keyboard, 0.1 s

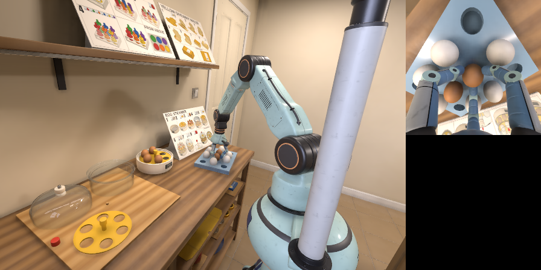R 122 491 1013, -1 100 1, -100 -1 9, 38, tips 0 -28 146, 23 13 146, -23 13 146. Base. Camera 540, 3 34 94, 100 -8 0

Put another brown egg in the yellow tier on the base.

> r3 x16
